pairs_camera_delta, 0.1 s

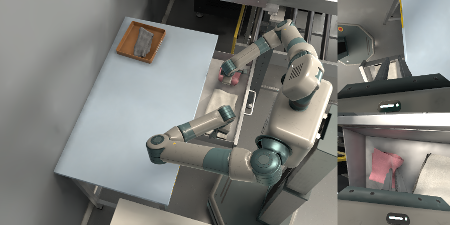R 361 -201 2192, 13 16 98, -26 96 -12, 10. L 192 111 1821, -23 39 89, -93 -36 -8, 32. Base. Camera 2609, -4 -47 -88

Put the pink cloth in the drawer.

R: position x=+0 y=+3 z=+1 rotation rx=+0.9 ry=+0.2 rz=-0.1 grip=-10 | L: position x=+0 y=+0 z=+0
